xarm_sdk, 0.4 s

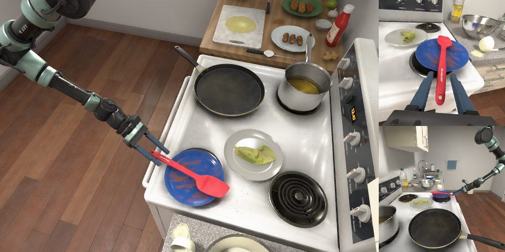R 238 -88 49, 83 -22 -52, -25 -97 0, 41. Camera 435 -445 804, -15 55 -82, 96 27 0
arm.set_servo_cartesian([238.3, -87.8, 49.0, 179.9, -58.7, -14.6])
arm.set_gripper_position(438)

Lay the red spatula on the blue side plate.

arm.set_servo_cartesian([230.2, -85.6, 84.6, 179.6, -56.7, -14.4])
arm.set_gripper_position(752)
